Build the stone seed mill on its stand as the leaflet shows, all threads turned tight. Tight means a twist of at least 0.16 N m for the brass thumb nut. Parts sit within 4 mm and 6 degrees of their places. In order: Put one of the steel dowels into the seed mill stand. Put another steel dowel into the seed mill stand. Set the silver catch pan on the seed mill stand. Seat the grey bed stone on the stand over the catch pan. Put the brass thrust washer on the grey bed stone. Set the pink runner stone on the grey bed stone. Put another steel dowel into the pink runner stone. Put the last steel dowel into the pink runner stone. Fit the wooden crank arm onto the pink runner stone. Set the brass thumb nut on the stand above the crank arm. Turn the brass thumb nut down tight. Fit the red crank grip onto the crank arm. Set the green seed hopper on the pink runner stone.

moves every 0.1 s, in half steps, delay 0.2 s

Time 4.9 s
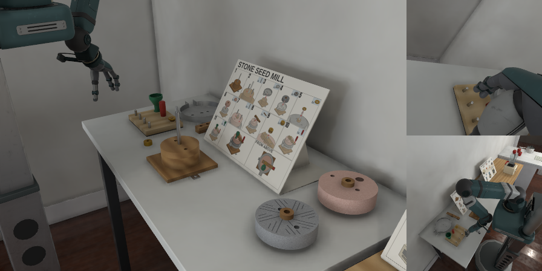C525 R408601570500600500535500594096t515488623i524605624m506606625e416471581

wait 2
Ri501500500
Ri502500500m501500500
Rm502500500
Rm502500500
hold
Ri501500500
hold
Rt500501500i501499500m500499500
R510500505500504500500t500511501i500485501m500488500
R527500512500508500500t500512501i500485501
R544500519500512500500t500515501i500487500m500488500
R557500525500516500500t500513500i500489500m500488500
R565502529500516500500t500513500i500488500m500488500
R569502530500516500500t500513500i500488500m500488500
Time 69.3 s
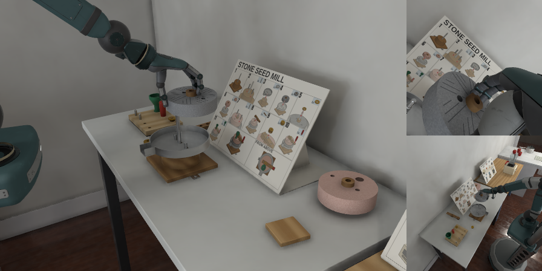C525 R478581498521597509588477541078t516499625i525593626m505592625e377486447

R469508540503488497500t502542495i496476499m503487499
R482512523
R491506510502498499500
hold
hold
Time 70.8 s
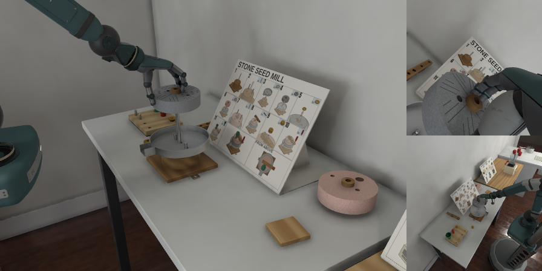C525 R470585509521597512582476551078t516499625i525593626m506592626e378487448

R495500497498496494500
R497502499
R497504499
R497506499
R497510499
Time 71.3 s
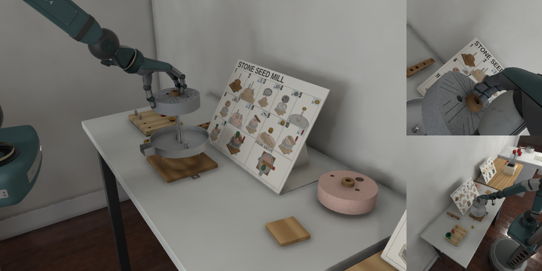C525 R470587509524597510580475555078t516499625i525593626m506592626e379487449

R498510501
R497512499
R497506499
hold
Ri495476499
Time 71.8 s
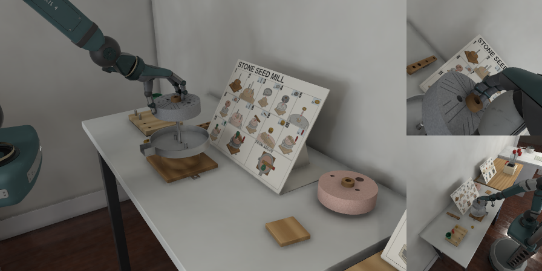C525 R470592508524597510580475555078t515499625i525592626m506592626e382487451

hold
hold
hold
hold
R496490501
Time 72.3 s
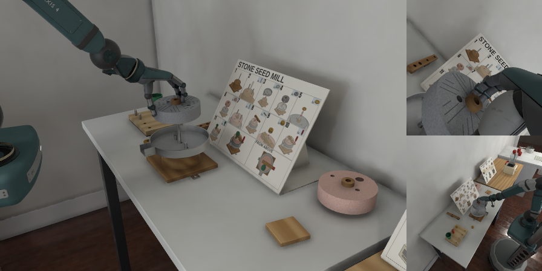C525 R470593508523597510580475555078t515499625i524592626m506592626e382487451

hold
hold
hold
R497506499
R497524499
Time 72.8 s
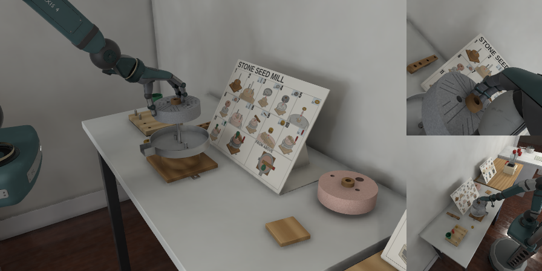C525 R470592508523597510580475555078t515499625i524592626m506592626e382487451

R498538501
R498540501
R496540499
R496540501
R498534501
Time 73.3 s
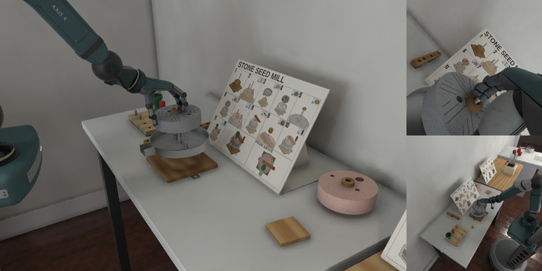C525 R470602508524597510580475555078t515499625i524592626m506592626e391490456

R497524499
R497514499
R497506499
R497500499
R496498499501498497500
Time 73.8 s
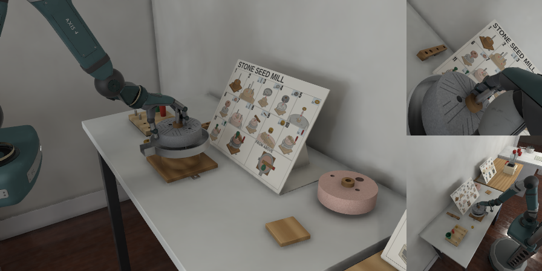C525 R470611508524597510580475555078t515499625i524592626m506592626e397492460

hold
hold
R498504501500500500500t501522500i497488500m502494499
Rt501500500i500500501m501500500
R497500499t500498500i500502500m500502500
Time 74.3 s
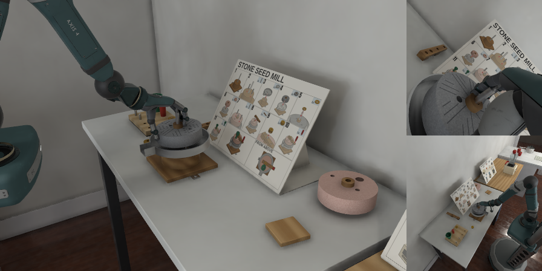C525 R470612509524597510580475555078t515499625i524592626m506592626e398492461

Rt500496500i500504500m500504500
R497500499t500496500i499506500m500508500
Rt500496500i499506500m501508500
Rt500499500i499504499
Ri499501499m502503499
